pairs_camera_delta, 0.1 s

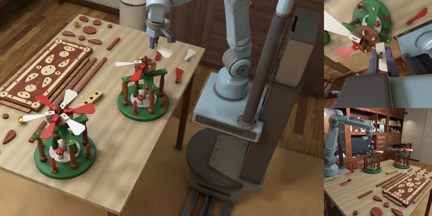R -37 -246 1519, -13 68 72, 58 -54 61, 15. Base. Camera 1163, 8 -72 -69

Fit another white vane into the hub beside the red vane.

position x=-4 y=+20 z=-32 rotation rx=-0.9 ry=+6.5 rz=+6.9 grip=-15 | base forward=+0 left=+0 turn_left=+0.0
